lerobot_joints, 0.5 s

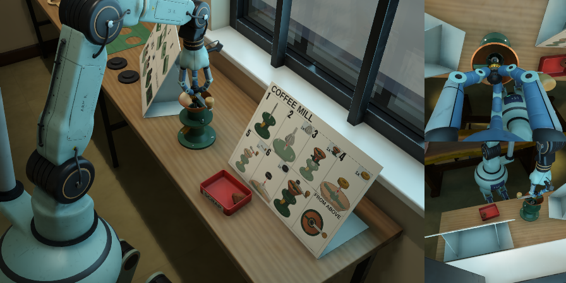R joints -5 10 95 -1 63 139, 463 39 206, 1 0 -100, -69 -72 -1, 21, tips 0 -19 146, 17 5 146, -14 14 146. Torso joints 155. Camera -314 -752 988, 54 50 -67, 68 -74 -1
{"j1.pos": -5.0, "j2.pos": 10.3, "j3.pos": 94.5, "j4.pos": -1.1, "j5.pos": 63.5, "j6.pos": 139.0, "grip.pos": 15, "thumb_x.pos": 0.0, "thumb_y.pos": -18.8, "thumb_z.pos": 146.2, "index_x.pos": 16.7, "index_y.pos": 4.5, "index_z.pos": 145.5, "middle_x.pos": -13.9, "middle_y.pos": 13.5, "middle_z.pos": 146.2, "t1.pos": 155.0}

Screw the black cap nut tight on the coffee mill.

{"j1.pos": -5.2, "j2.pos": 10.3, "j3.pos": 94.7, "j4.pos": -1.0, "j5.pos": 63.5, "j6.pos": 139.3, "grip.pos": 26, "thumb_x.pos": 0.0, "thumb_y.pos": -28.8, "thumb_z.pos": 146.3, "index_x.pos": 25.4, "index_y.pos": 10.5, "index_z.pos": 145.9, "middle_x.pos": -23.5, "middle_y.pos": 17.3, "middle_z.pos": 146.2, "t1.pos": 155.0}
